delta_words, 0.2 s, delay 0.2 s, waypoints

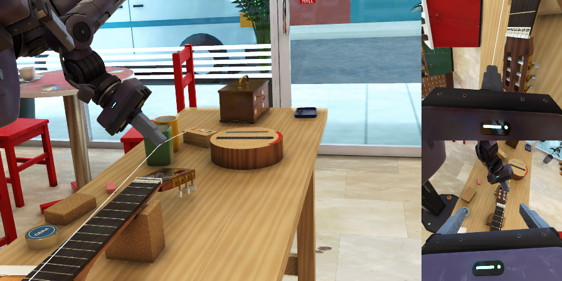R -276 97 783, 21 65 73, 95 -33 2, 110. L -124 300 986, 69 66 -30, -65 74 16, 0. Camera 463, -2 30 95, 100 7 0

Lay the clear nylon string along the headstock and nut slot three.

R near 1 tipaway 0 L down 30 tipaway 0 open 2
